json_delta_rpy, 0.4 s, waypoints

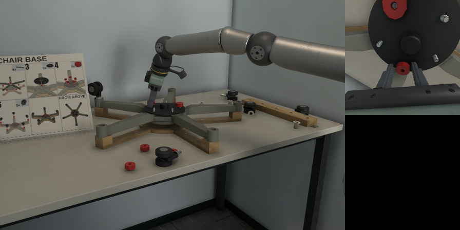R 848 -11 88, 31 0 -95, -47 87 -16, 39. Camera 75 974 427, 54 -79 -30, -82 -57 1

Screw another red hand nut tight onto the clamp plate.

{"arm": {"position": {"x": 0.2, "y": 0.7, "z": 0.4}, "rotation": {"roll": -13.4, "pitch": 6.2, "yaw": 46.8}}}
